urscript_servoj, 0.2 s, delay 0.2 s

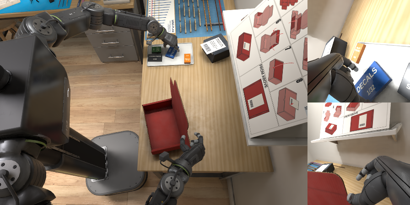R joints 75 66 -105 115 -14 -6 150, 499 -129 1052, 4 82 -57, 99 3 11, 19, tips 13 17 104, 13 61 105, 5 37 62, -8 34 56, -18 33 50. L joints 37 55 -60 59 97 -27 -58, 551 452 835, 13 22 -97, -82 57 2, 49, tips 13 2 105, 12 -81 105, 5 -37 62, -8 -34 55, -18 -33 50. Torso joints 840. Base. Camera 409 -300 1723, -2 44 -90, 98 -16 -10
servoj([1.3164, 1.1512, -1.8344, 2.0006, -0.2512, -0.1013, 2.6261]) # right
rq_move(196) # right
set_thumb([0.013, 0.017, 0.104]) # right
set_index([0.013, 0.061, 0.105]) # right
set_middle([0.005, 0.037, 0.062]) # right
set_ring([-0.008, 0.034, 0.056]) # right
set_little([-0.018, 0.033, 0.050]) # right
servoj([0.6446, 0.9683, -1.0423, 1.0260, 1.6870, -0.4662, -1.0104]) # left
rq_move(101) # left
set_thumb([0.013, 0.002, 0.105]) # left
set_index([0.012, -0.081, 0.105]) # left
set_middle([0.005, -0.037, 0.062]) # left
set_ring([-0.008, -0.034, 0.055]) # left
set_little([-0.018, -0.033, 0.050]) # left
set_torso([0.840])
set_base([0.000, 0.000, 0.0000])

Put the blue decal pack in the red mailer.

rq_move(194) # right
set_thumb([0.013, 0.017, 0.105]) # right
set_ring([-0.009, 0.034, 0.056]) # right
servoj([0.6285, 0.9140, -1.0080, 0.9456, 1.7317, -0.4554, -1.0981]) # left
rq_move(125) # left
set_thumb([0.013, -0.003, 0.105]) # left
set_index([0.012, -0.076, 0.105]) # left
set_middle([0.005, -0.037, 0.063]) # left
set_ring([-0.008, -0.034, 0.056]) # left
set_base([0.000, 0.000, 0.0003])
